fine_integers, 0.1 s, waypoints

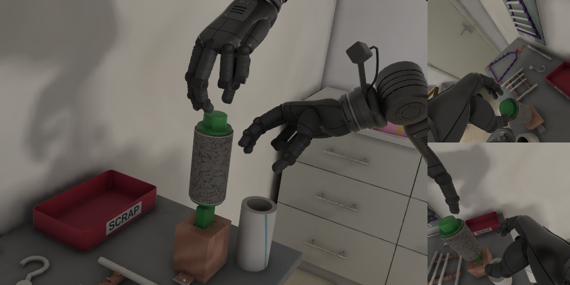R 478 4 887, 32 67 -67, 90 -43 0, 69, tips 15 5 125, 24 89 126, 6 89 125, -10 40 66, -22 39 60. L 520 91 983, 0 0 -100, -5 -100 0, 39, tips 15 -20 124, 24 -74 125, 6 -74 125, -10 -40 66, -21 -39 59. Base. Camera 163 641 1188, 50 -78 -38, -82 -57 10
47819,409,88687,-21364,-13525,-9503,6860,1514,493,12468,2356,8854,12563,628,8851,12529,-991,4011,6602,-2157,3920,5970,51980,9091,98331,-31398,713,-45,3935,1523,-1968,12401,2362,-7418,12547,599,-7387,12530,-989,-3981,6606,-2090,-3888,5926,0,0,0

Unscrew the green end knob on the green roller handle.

47834,337,88630,-21340,-13608,-9541,6890,1526,463,12466,2382,8797,12555,632,8871,12531,-975,4020,6652,-2126,3920,6035,51919,9064,96229,-31398,721,-51,4043,1530,-1960,12398,2380,-7388,12560,597,-7407,12535,-1012,-4003,6612,-2058,-3891,5914,1,20,-1
